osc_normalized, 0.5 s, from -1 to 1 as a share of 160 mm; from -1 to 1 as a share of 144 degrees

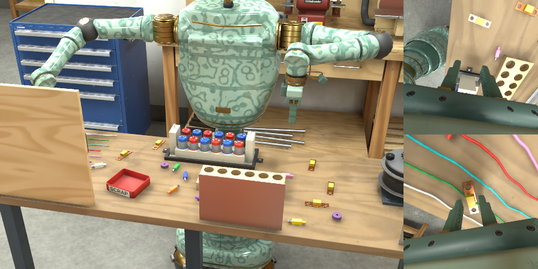R 344 -629 26, 0 0 -100, 72 -70 0, 30. L 348 269 177, 0 0 -100, 100 0 0, 38. Base. Camera 1828 294 917, -85 -19 -49, -21 98 -1

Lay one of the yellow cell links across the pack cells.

[0.000, -0.001, -0.019, 0.000, 0.000, 0.000, 1.00, 0.000, 0.000, 0.000, 0.000, 0.000, 0.000, 0.31, 0.000, 0.000, 0.000]
